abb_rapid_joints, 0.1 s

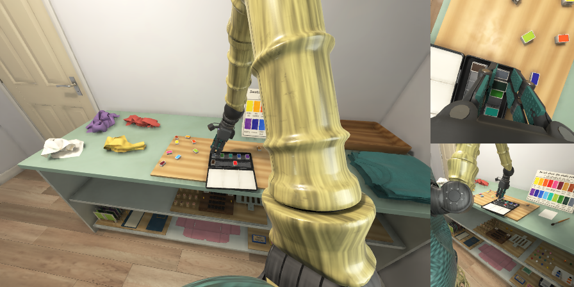R joints 151 12 -31 119 47 -36 61, 610 -474 71, 24 24 -94, 73 -69 1, 29. Torso joints 528. Base. Head -40 36. Camera 117 -56 572, 62 -52 -59, -64 -77 0
MoveAbsJ [150.8,11.9,-31.2,118.5,46.7,-35.7,61.0], vmax, fine, tool0;
g_MoveTo 28.7;
Set_torso [528.0];
Set_base [0.0,0.0,0.0];
Set_head [-39.9,36.0];

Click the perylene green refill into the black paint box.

MoveAbsJ [150.6,12.2,-31.0,118.5,46.8,-35.3,60.8], vmax, fine, tool0;
g_MoveTo 18.0;
